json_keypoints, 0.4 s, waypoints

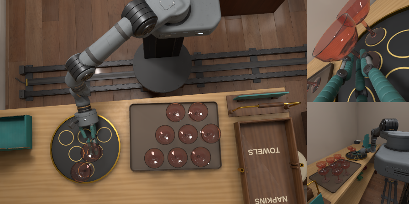R 603 -397 896, 94 12 -32, 13 -99 0, 17. Base. Camera 617 -128 2253, -17 2 -99, 8 100 1
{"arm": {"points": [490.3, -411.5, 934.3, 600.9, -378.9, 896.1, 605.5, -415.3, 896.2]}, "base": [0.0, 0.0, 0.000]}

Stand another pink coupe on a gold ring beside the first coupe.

{"arm": {"points": [489.9, -411.2, 931.0, 601.6, -387.1, 893.0, 604.1, -407.0, 893.1]}, "base": [0.0, 0.1, 0.000]}
